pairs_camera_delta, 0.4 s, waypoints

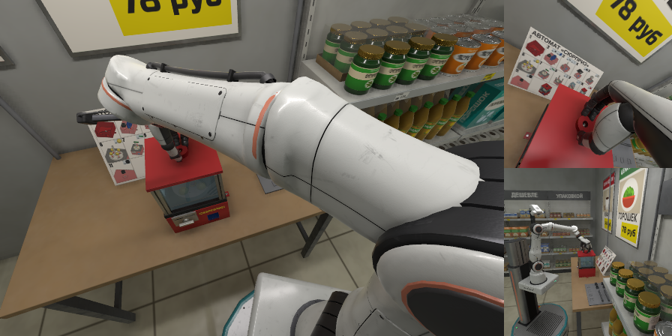R -208 -56 612, 1 63 77, -9 -77 63, 34, tips 22 37 176, 34 92 177, 9 93 178, -14 61 80, -31 59 72. Base. Camera 722, 0 -64 -77

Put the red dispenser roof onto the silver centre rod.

position x=+0 y=+6 z=+7 grip=-15 thumb thumb_x=+1 thumb_y=+15 thumb_z=-4 index index_x=-1 index_y=-6 index_z=-2 middle middle_x=+0 middle_y=-9 middle_z=-3 ring ring_x=+0 ring_y=+0 ring_z=+0 little little_x=+1 little_y=+0 little_z=+0 | base forward=+0 left=+0 turn_left=+0.0
